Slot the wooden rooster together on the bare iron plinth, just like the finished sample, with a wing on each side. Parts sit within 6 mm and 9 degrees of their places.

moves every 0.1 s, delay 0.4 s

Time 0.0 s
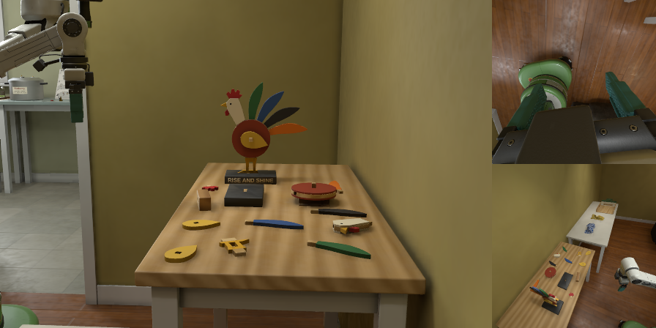C511 R388536601501600500528500404094e309512601

hold
R500498500
R500492500e500493500
R500485500e500485500
R500479500e500479500
R500474500e500475499
R500472500e500474498
R500476500e500477499
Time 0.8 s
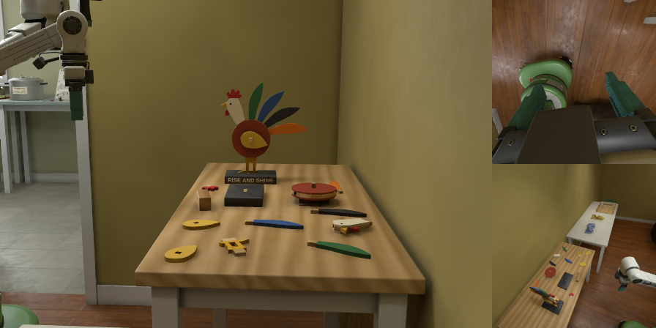C511 R388533601501600500528500404094e309509600

R500480500e500480500
R500481500e500481500
R500482500e500482501
R500479500e500480500
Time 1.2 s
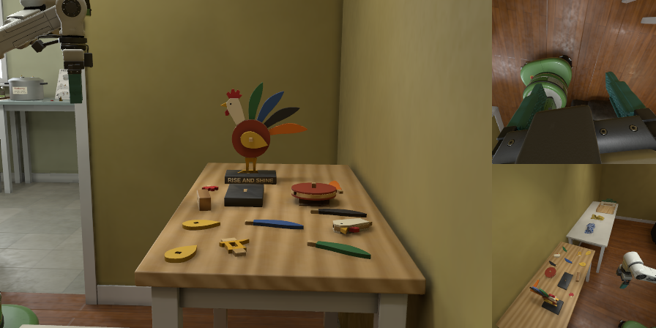C511 R388522601501600500528500404094e309498600

R500480500e500480500
R500481500e500481500
R500482500e500481501
R500484500e499483502
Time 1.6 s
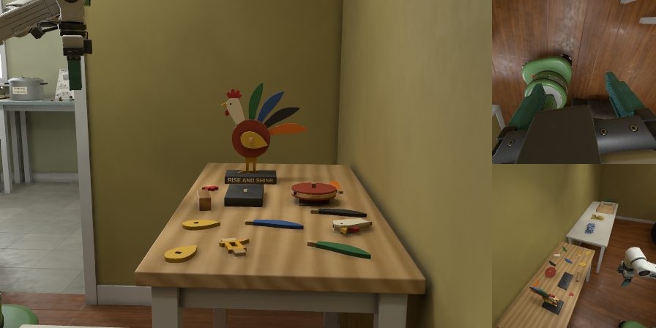C511 R388514600501600500528500404094e309490600

R500491500e499489502
hold
hold
hold
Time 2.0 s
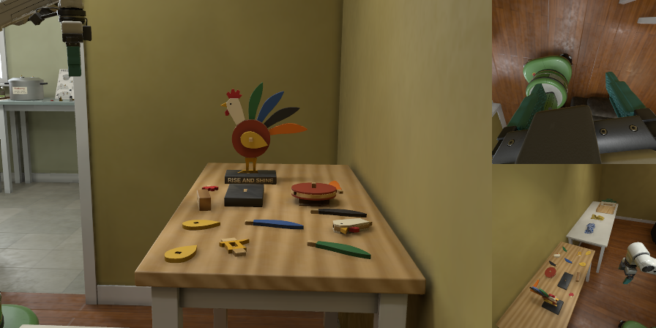C511 R388506600501600500528500404094e309482600

hold
hold
B500499499
B501494498
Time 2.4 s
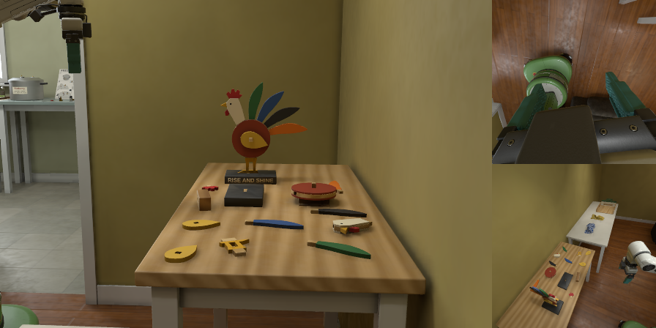C511 R388505600501600500528500404094e309481601

R500499500 B502488496
B504482494
B505477492
B505471489
B506465487
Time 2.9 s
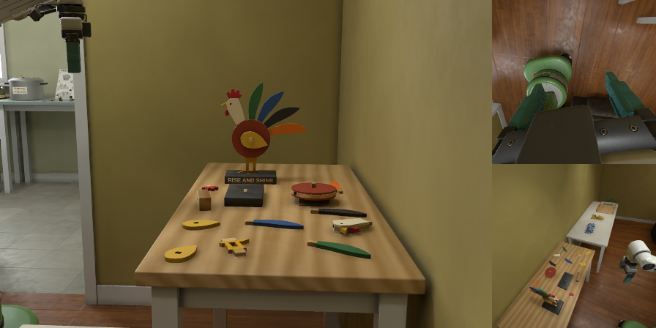C511 R389505597501600500527500404094e310481598

B507460486
B508456484
B509452482
B510449481
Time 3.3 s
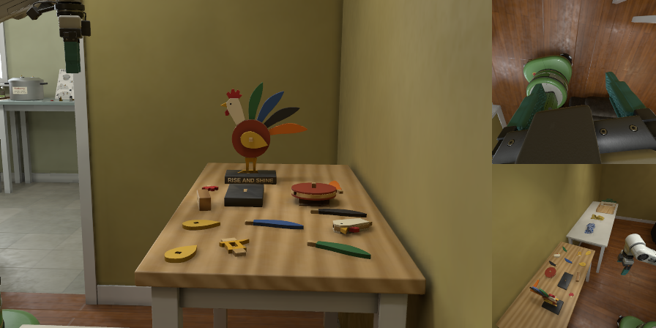C511 R393505582501600500524500403094e314481585

B510446481
B510443480
B510440478
B510439478
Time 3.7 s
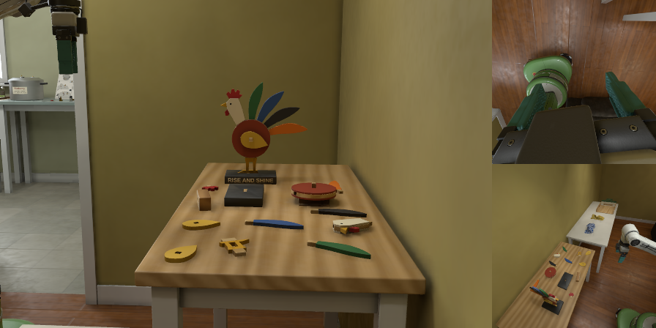C511 R398505555501600500519500402094e319481563

B511439478
B511440478
B511440478
B510441479
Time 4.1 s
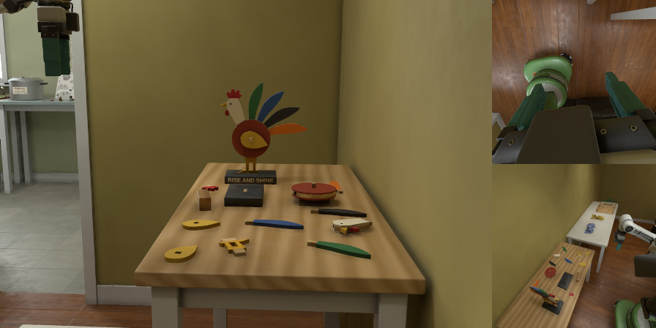C511 R403505523501600500512500401094e324481535

B510443479
B510445480
B509448482
B509452483
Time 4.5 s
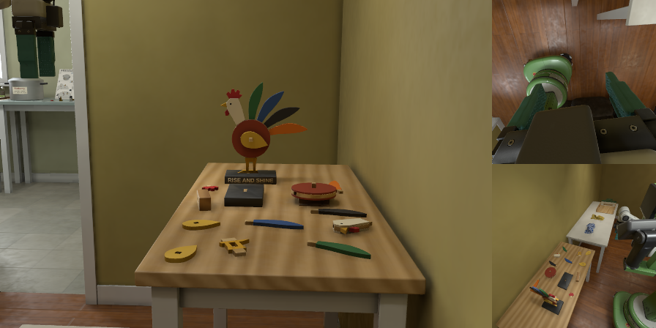C511 R405505489501600500506500400094e328481507

B508457484
B507461485
B506465487
B506471490
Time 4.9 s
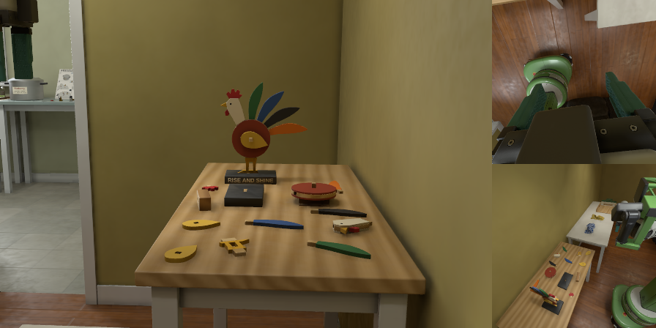C511 R405505459501600500500500400094e329481482

B505477492
B503482493
B502488496
B501495498
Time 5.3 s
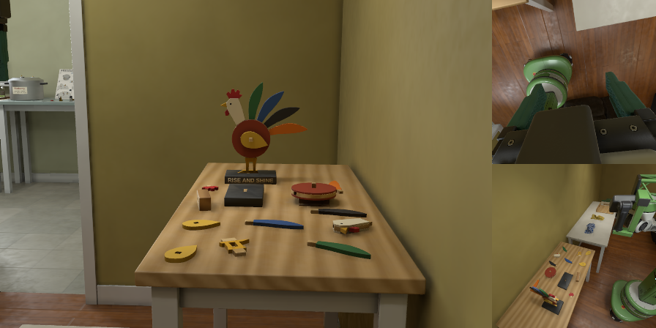C511 R404505440501600500496500400094e329481465

hold
hold
hold
hold
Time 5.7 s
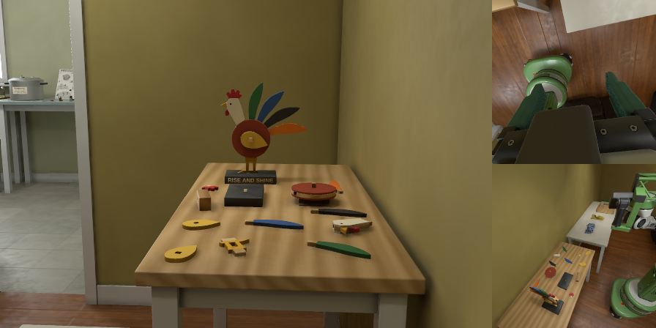C511 R404505433501600500494500400094e329481459

R511505503500500500460
R524511507500500500460
R537517510500500500460
R545521513
R548524515500501500460
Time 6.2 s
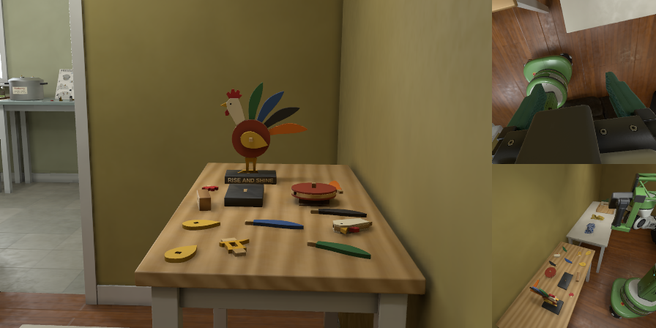C511 R404505433501600500494500400094e330481458

R548525516501502500462e541518485
R546525519504508501500
R545526522506514502500
R543526525506516503500
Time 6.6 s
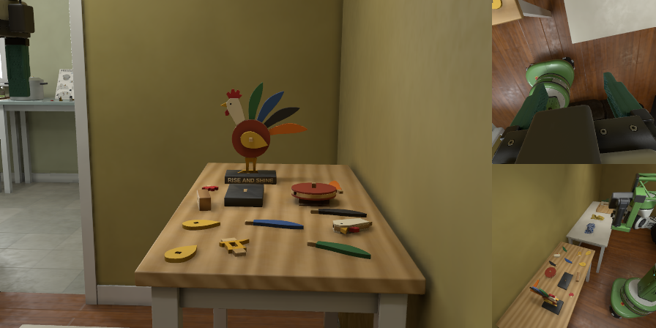C511 R421513438500600500494500400079e343486451

R542526526507516504500
R541526528507517504500
R540526530507517504500e538507497
R539526532506516505500e537504497
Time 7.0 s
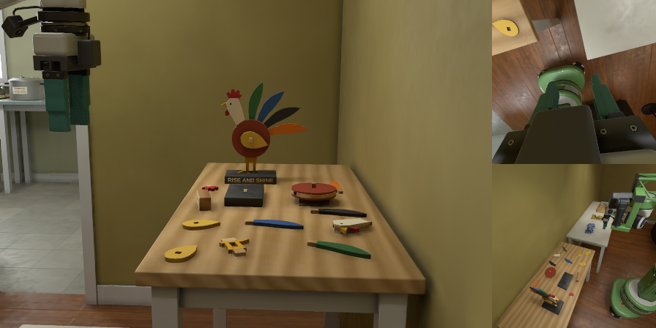C511 R440524446498600507480506402046e362494447

R537526532506516506500
R536527534506517506500
R534527535506517506500
R532527537506516506500e533510510
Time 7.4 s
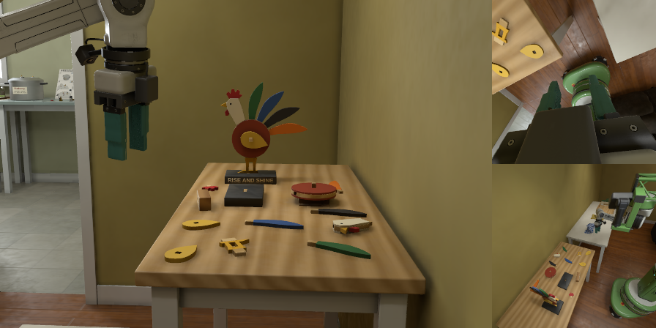C511 R458536459494598518456513411046e380498446

R530527538506516507500e532504507
R528527539505516508500e531508512
R526528542505515508500
R524529543505515508500
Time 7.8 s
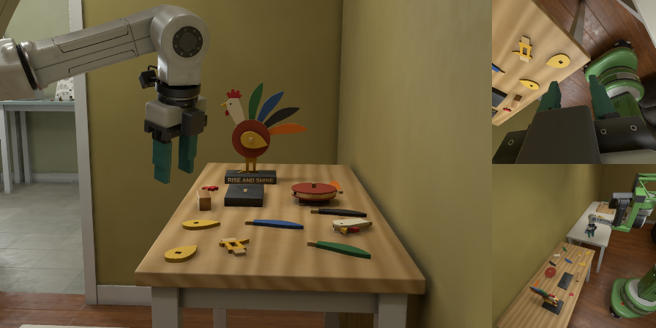C511 R473548474490595529434515426046e396504451

R522530542505515509500
R519533539505515509500
R516536535504514509500
R511533524503511507500
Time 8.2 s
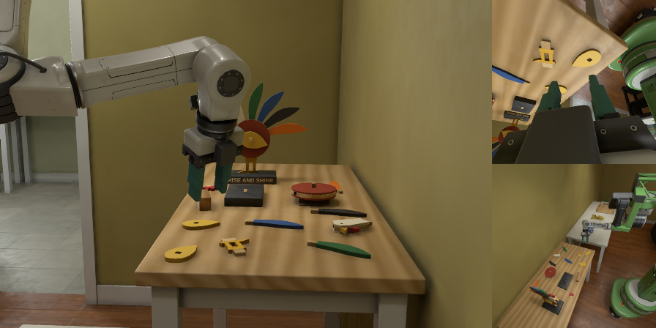C511 R485560491486591539417511445046e409509458

R506526513502506504500
R502515504501503501500
hold
hold
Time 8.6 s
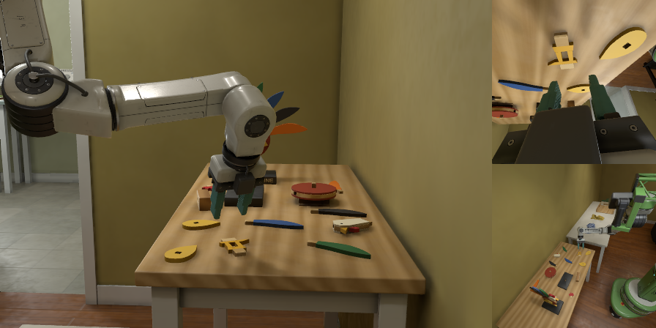C511 R492575507482586548407501464046e419514468

R500499500
hold
hold
R500509500
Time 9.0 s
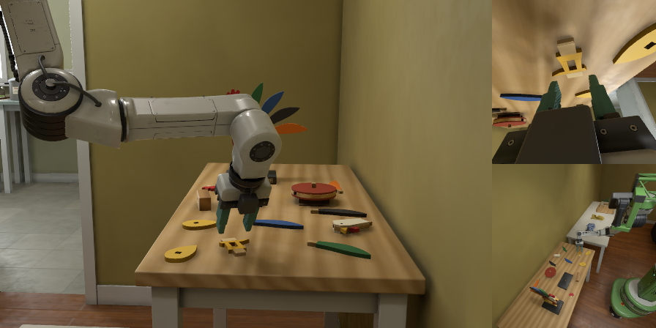C511 R493580509482585550405499468046e420515470

R499518500500500499500
R499519501
R499514500
R500509500
R500505500
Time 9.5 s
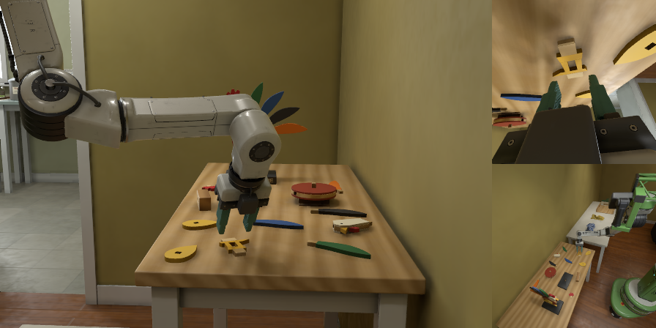C511 R493583509482585550405500468046e420516471

R500502500
R500501500
R500500500
hold
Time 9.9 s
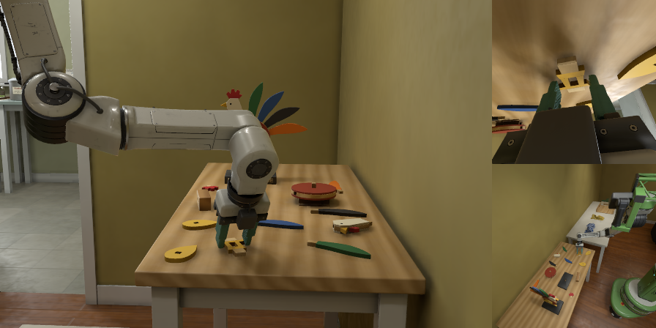C511 R493588509483585550405500467046e420517472

R500499500500500500460
R500500500500500500460
R500500500500500500460
hold
R500499500500500500463
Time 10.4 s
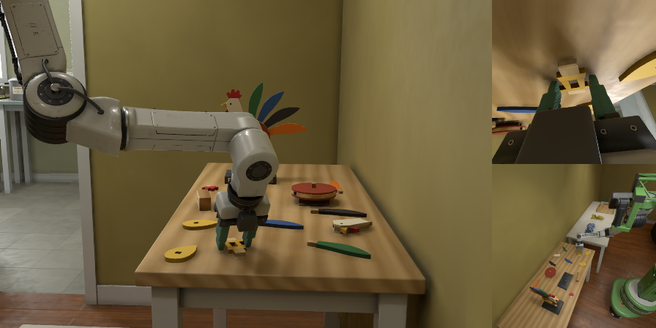C511 R493589509483585550405500467046e420517472

hold
R500498500
R500494500
R499488500
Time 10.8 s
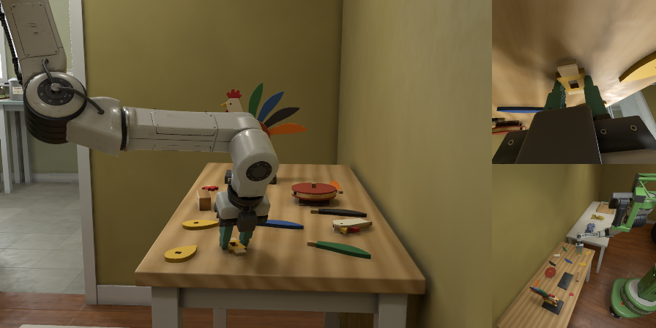C511 R493589509483585550405500467030e420517472

R500483500
R500482500
R500488500
R500495500
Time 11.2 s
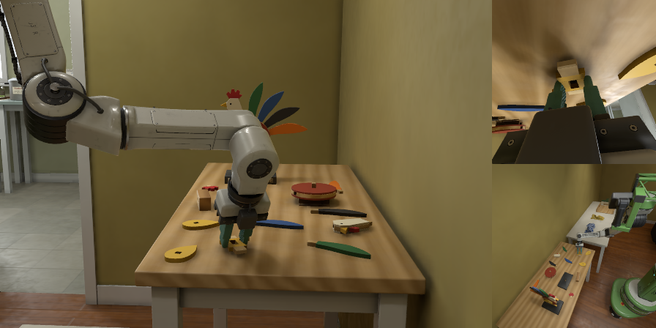C511 R493586509483585550405500468030e420517471

hold
hold
R498489503500499499500
R496479507500498496500
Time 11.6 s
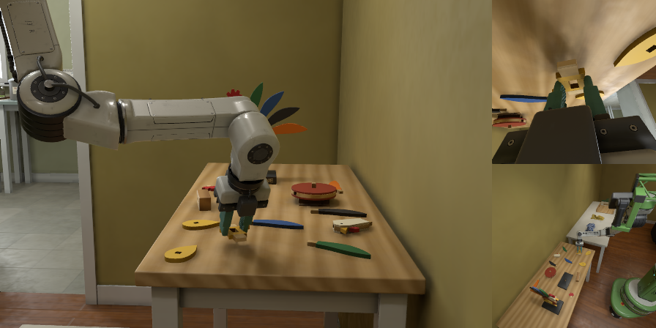C511 R493581509483585550405500468030e419516470

R493476514499496490500
R490478522498494485500
R487483528497493483500
R486488529497492483500
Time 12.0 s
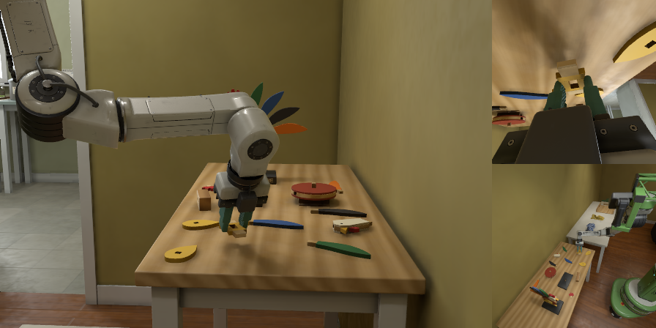C511 R492577511485585550406503466030e417516469

R486492531496492484500
R487494533495492484500
R490495534495492483500
R492496534495492483500
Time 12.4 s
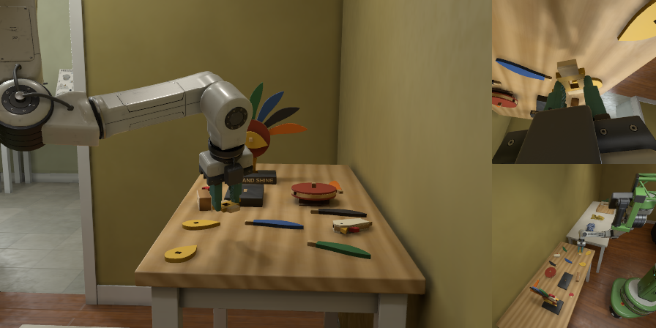C511 R487569521501589545413523457030e404521471

R495497534494493484500
R498498535493493485500e498505509
R500499536492493485500e503505510
R502500536491492484500e506506513
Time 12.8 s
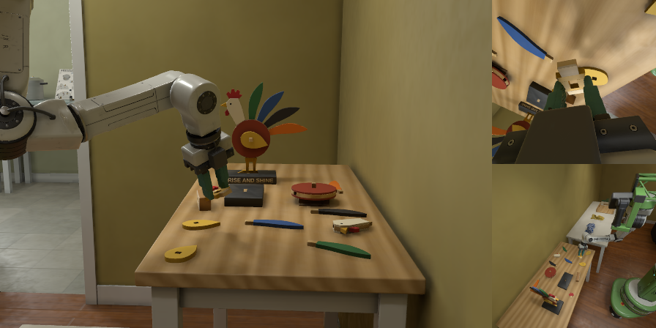C511 R483567535518590540427539445030e396525475

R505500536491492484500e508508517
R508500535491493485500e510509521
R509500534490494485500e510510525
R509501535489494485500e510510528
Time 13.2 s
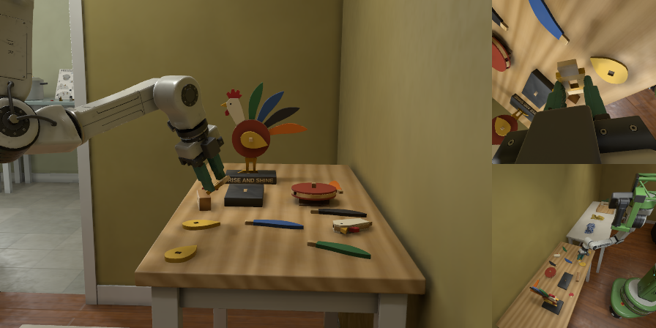C511 R483567551535588532443547432030e396528480

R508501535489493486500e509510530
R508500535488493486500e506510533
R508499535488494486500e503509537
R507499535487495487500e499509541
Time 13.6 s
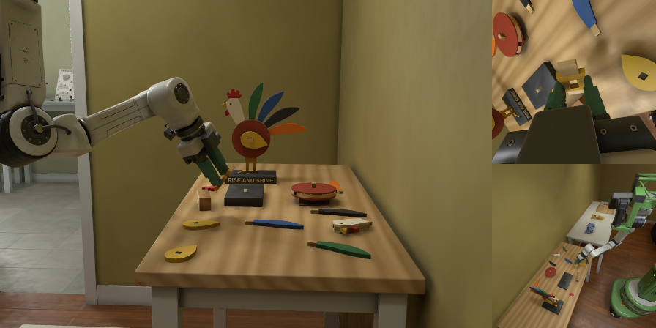C511 R486567566551583524461547421030e400532490

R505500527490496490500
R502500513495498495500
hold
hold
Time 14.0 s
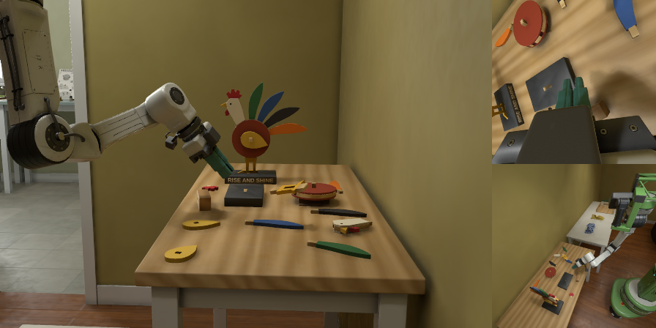C511 R489567581565575515478537410000e402536506

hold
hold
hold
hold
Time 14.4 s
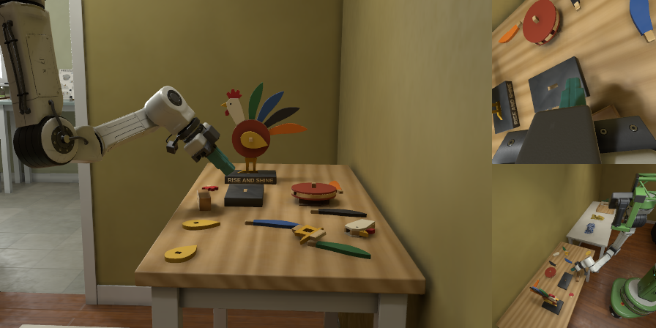C511 R490567584568573513481534408000e401537511

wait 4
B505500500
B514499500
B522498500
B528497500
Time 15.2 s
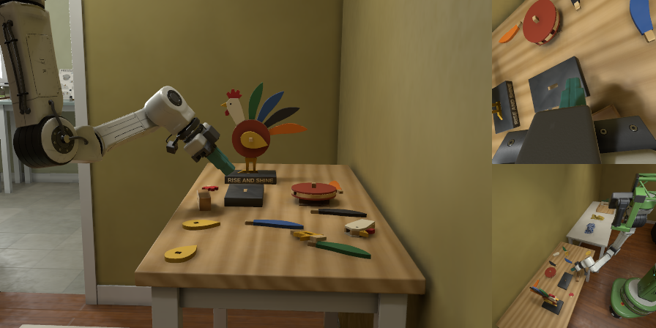C511 R490567584568573513481534408000e401537510

B530497500
B528497500
B522498500
B514499500
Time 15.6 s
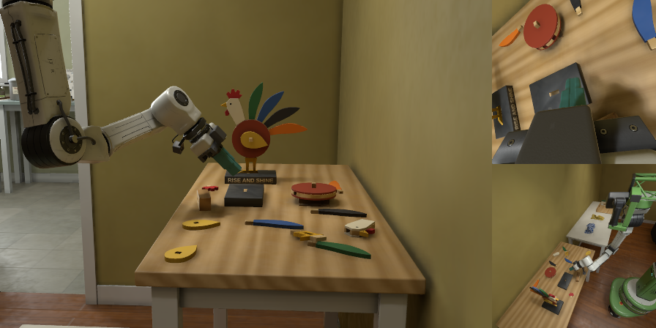C511 R497567583568573513481534408000e410537509

hold
hold
hold
hold
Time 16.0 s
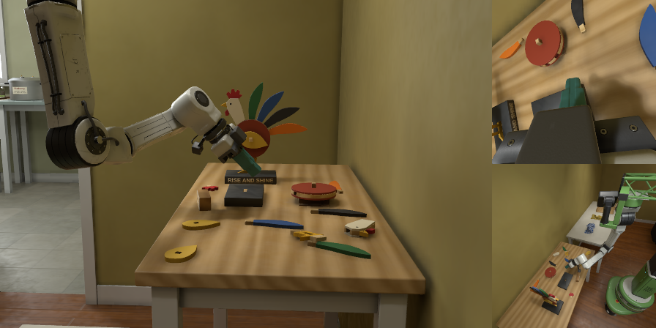C511 R508567581567573513481534408000e419537508

R501495497496498500540
R502490495492495500540
R503486493489492501540
R504483490486490501540
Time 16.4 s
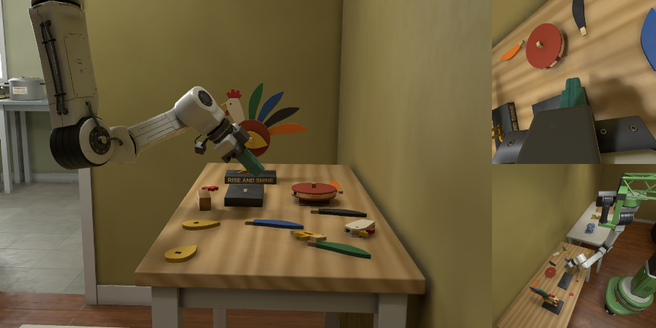C511 R509567582568573513481534408000e420537508

R504482489484489501538e503500509
R504483490484489501500e504500511
R504483490484489502500e503501514
R504483489484489502500
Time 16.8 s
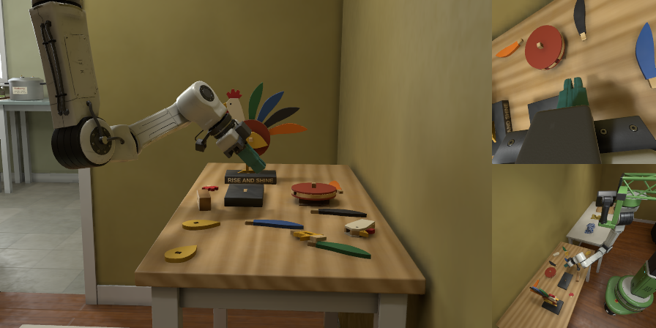C511 R510563579566575509489522403012e420537510

R504483489484488502500
R505483489485488503500
R505483488485489503500
R506483487485489503500
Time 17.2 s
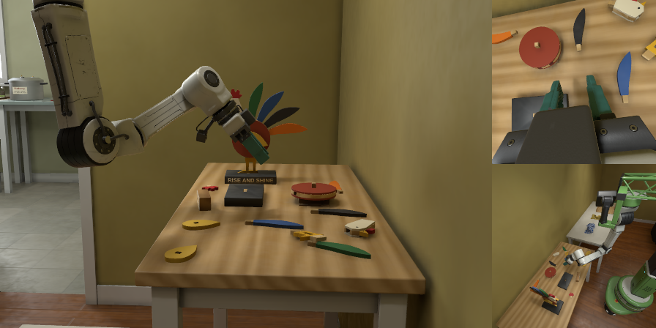C511 R511555575563577502505498400046e422538515

R506485486485488504500
R507488484486488504500
R507491483486488504500
R508494482486488505500
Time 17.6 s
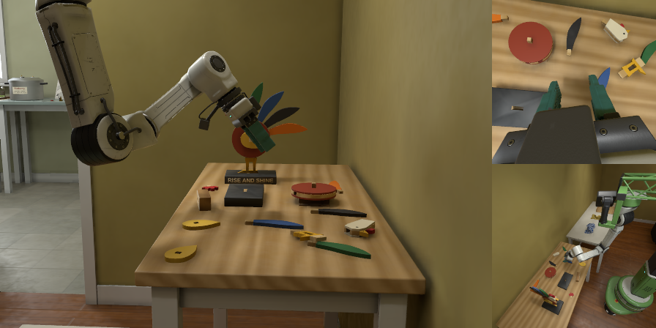C511 R513548570561579495523476406045e433535511

R508498481486488505500
R508501481486488505500
R508505482486488506500
R508509483486488506500
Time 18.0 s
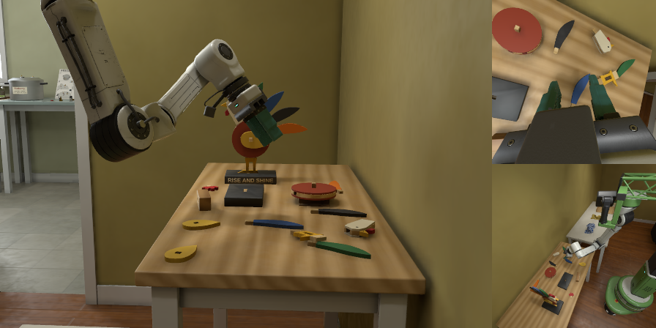C511 R516543563557581488541459418045e443530505

R507511483486488506500
R506512484487488507500
R506513485487488507500
R506514485487488507500
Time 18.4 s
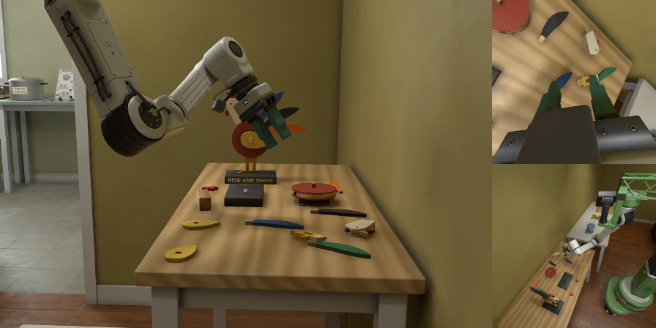C511 R520545555553582481558448437045e449526498

R506513485488488508500
R506512485488487508500
R506512485488487508500
R506513485488488509500
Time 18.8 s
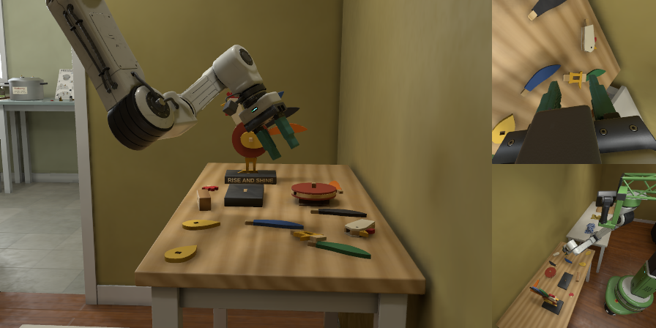C511 R523550548550583474573444461045e453522492

R506512485488488509500
R506512485489487509500
R506512484489488509500
R506511483489488510500
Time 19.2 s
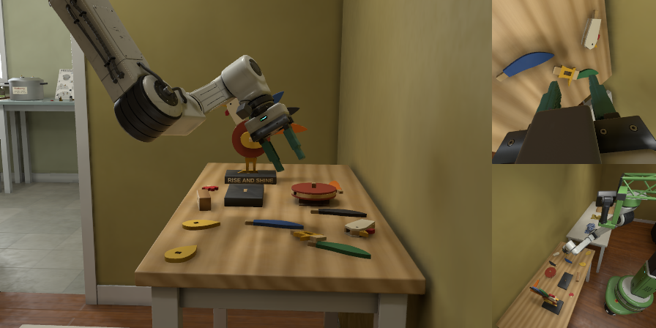C511 R526556542545583468584448485045e458517488

R506510484489488510500
R506510484490488510500
R506511484490487511500
R507511484490487511500
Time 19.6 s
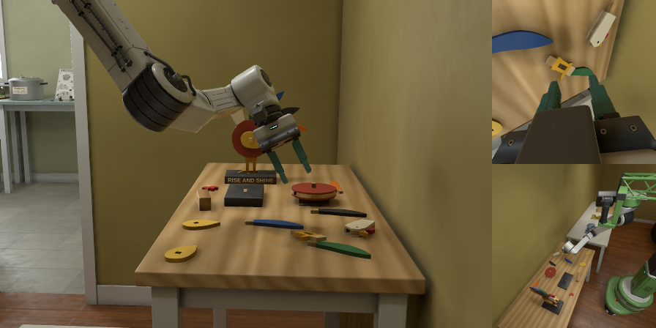C511 R528562535540583461591460510045e462511485

R506512485490488511500
R505513486491488511500
R504515488491488511500
R503516491491489511500e502503508
